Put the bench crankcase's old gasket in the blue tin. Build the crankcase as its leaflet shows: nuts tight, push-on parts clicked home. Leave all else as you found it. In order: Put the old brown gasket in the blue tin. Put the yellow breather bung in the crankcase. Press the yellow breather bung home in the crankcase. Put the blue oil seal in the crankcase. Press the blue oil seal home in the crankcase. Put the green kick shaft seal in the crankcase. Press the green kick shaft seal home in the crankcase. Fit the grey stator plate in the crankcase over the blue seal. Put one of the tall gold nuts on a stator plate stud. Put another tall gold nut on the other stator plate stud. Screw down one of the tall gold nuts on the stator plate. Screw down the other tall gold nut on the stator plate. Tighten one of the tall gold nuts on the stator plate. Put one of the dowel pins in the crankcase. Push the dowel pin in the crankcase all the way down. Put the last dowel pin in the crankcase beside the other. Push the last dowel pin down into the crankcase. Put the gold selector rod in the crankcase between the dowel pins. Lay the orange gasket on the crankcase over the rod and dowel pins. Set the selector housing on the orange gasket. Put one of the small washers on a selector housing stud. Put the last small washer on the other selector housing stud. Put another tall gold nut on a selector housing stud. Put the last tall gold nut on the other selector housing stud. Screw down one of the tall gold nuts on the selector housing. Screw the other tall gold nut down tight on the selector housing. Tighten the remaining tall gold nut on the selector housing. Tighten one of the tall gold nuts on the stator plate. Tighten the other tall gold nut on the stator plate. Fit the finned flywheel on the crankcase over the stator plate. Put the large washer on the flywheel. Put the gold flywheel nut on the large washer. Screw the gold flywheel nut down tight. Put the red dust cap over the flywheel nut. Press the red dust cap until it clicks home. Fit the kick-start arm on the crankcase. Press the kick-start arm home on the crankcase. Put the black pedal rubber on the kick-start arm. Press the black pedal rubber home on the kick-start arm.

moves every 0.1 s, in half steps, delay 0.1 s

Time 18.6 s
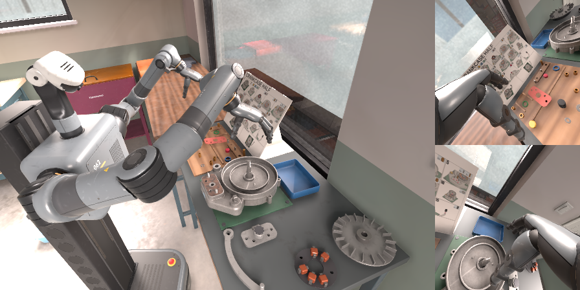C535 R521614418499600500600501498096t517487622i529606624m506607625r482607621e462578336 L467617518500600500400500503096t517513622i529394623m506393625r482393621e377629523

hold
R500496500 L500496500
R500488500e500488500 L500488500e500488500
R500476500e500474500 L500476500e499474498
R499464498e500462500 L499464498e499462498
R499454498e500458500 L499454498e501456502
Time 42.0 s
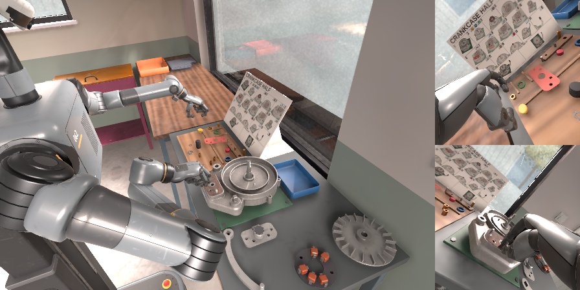C535 R476648401537592513586461532000t517541623i524554625m506555624r487540559e486604311 L464651525499600499403499477022t517480608i526427609m506456575r487460567e363600477

R499480498
R499478498
R498470497t501508497i499492497m500494497r500501499e507488503
R501462497e510484501
R515458502501498502500i499490497m500492496r500501499e512478493
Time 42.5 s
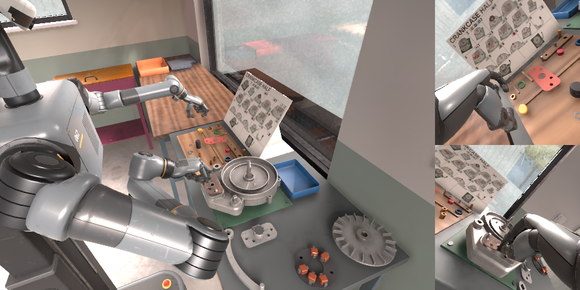C535 R477643401537592513586461532000t517543622i524553625m506554624r487542558e487602311 L464651526499600499403499477022t517480608i526427609m506456575r487460567e363600477

R540466508499496506500t501507498i500495498m500497499r500501499e517470482
R565468514496492509500e519460474
R583470520495490510500e521454469
R595466521496488512500e520448467
R599464519496488512500e517448471
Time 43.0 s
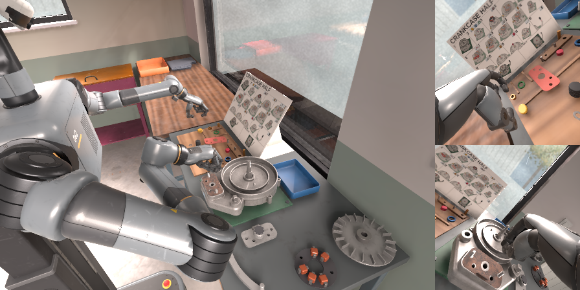C535 R492634405529595512587468538000t516544622i524553625m506552624r486543556e492591304 L464651525499600499403499477022t517480608i526427609m506456575r487460567e363600477

R600472521496488512500e514452480
R603482523494486513500t501500500i500497499m500501500r500501499e511460491
R606496524494486513500t501499500r500500501e510466501
R608510523493486511500i500498499r500499503e509474511
R602528522493488511500r500498504e507486524
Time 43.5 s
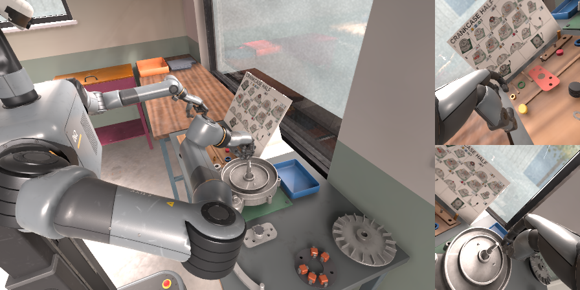C535 R520629411516598509584482551000t516542622i524553625m506553624r486543557e496580303 L464651525499600500403499477022t517480608i526427609m506456575r487460567e363600477

R598542522493488511500e506496536
R595548521492488510500i500498500r500499502e504500545
R592550521494488509500e503502555
R590550520494488509500
R584548519494490509500i500498499
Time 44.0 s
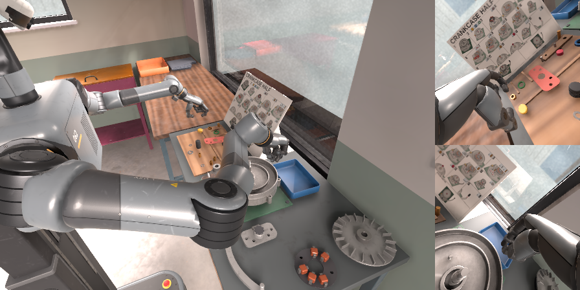C535 R546641418505600503579494561000t517542622i524553625m506553624r487541561e496579317 L464651525499600500403499477022t517480608i526427609m506456575r487460567e363600477

R569542516494492506500
R552536513496492505500
R532530506497494502500
R515528502i500497499
R507522500
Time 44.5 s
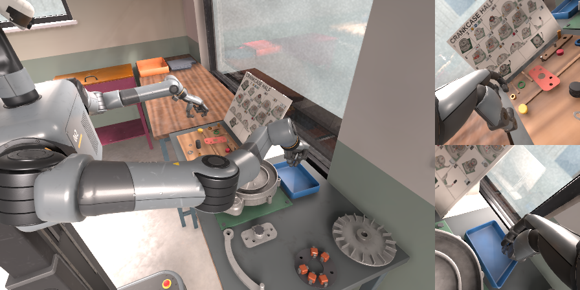C535 R561650421499600499574501567000t517542622i524553625m506553624r487541561e494582332 L464651525499600500403499477022t517480608i526427609m506456575r487460567e363600477

R502514499
R500508500
hold
hold
hold
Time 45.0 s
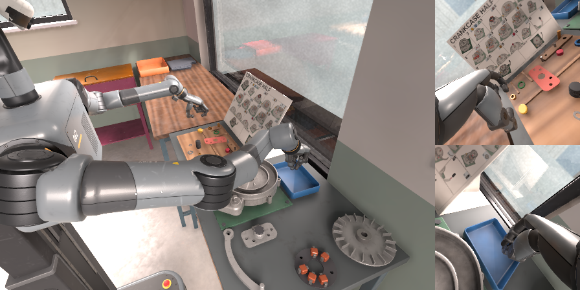C535 R561653422500600499574501567000t516542622i524553625m506553624r487541561e493583333 L464651525499600499403499477022t517480608i526427609m506456575r487460567e363600477

R498512501498500501500
R499526503499500503500
R499538503
R499544503
R498538501
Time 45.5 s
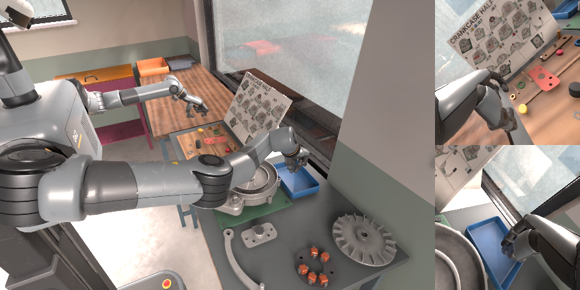C535 R561659422498600499574502567000t516542622i524553625m506553624r487541561e490587338 L464651525499600500403499477022t517480608i526427609m506456575r487460567e363600477

R500528500
R500518500
R500512500
hold
hold
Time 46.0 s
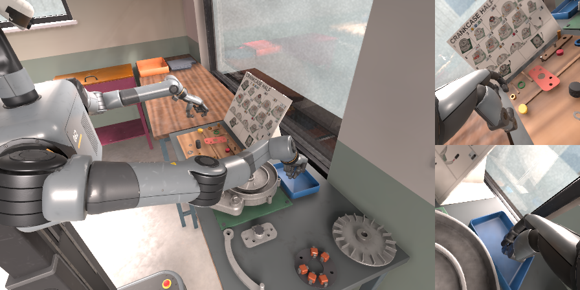C535 R561666422498600499574502567000t516542622i524553625m506553624r487541561e488589341 L464651525499600499403499477022t517480608i526427609m506456575r487460567e363600477

hold
Rt501500500i500499499r500500501
Rt500496501i500504500m500504501r500500503
Rt500491501i501509500m500509501r500499505
Rt500489501i501510500m500510501r500499505
hold
Rm500503500
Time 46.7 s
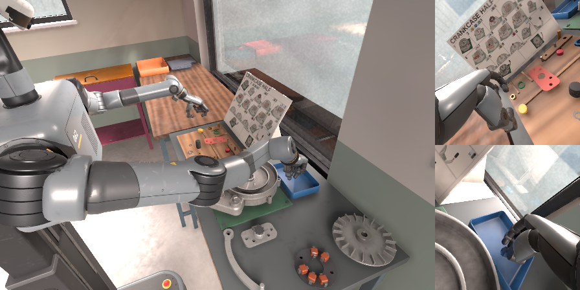C535 R561666422499600499574502567012t517533623i525561624m506562625r487540566e488589341 L464651525499600499403499477022t517480608i526427609m506456575r487460567e363600477

hold
hold
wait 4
R500494500
R500482500
R500466500e516478481
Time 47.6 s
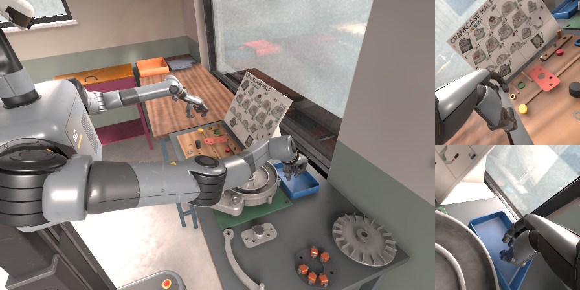C535 R561664422499600499574502567016t516530623i525563624m506563625r487540567e489589340 L464651525499600499403499477022t517480608i526427609m506456575r487460567e363600477

R499454498
R499454498
R500462500
R500474500
R500488500
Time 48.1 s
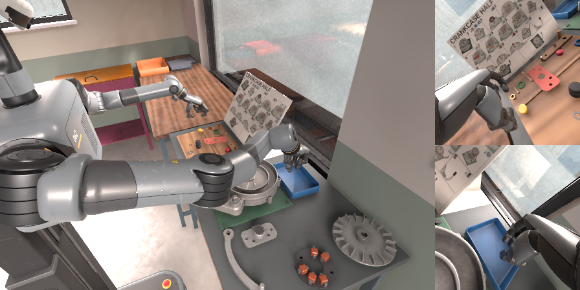C535 R561653422499600499574502567016t516530623i525563624m506563625r487540567e493583335 L464651525499600499403499477022t517480608i526427609m506456575r487460567e363600477

hold
hold
hold
R488494496500502500500t500495500i500505500m500505500
R475486494501504497500
R462478488504506495500
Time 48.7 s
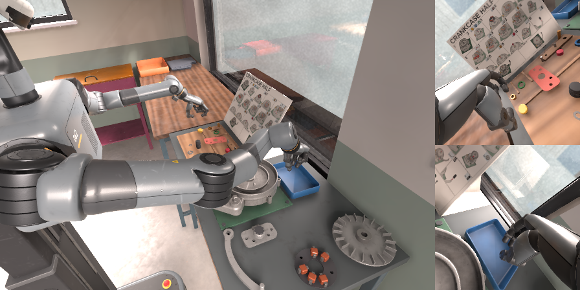C535 R559652422499600499575502566020t516528623i525566624m506565625r487540567e494582331 L464651525499600499403499477022t517480608i526427609m506456575r487460567e363600477

R447470486504506495500
R433458482506508494500e512484427
R420452481507510493500
R414450478506510491500
R412450479505510492500
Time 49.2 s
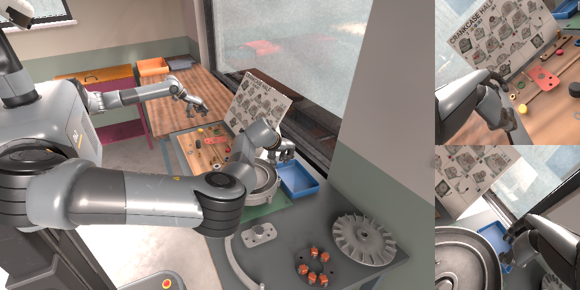C535 R542642417506600504580493560026t516526623i525568624m506568625r487540567e496580312 L464651525499600499403499477022t517480608i526427609m506456575r487460567e363600477

R410462480505510492500
R409472478506510491500e495504465
R406488478505512492500e493512474
R404498477505512492500e492520486
R402508478505512490500e490528492
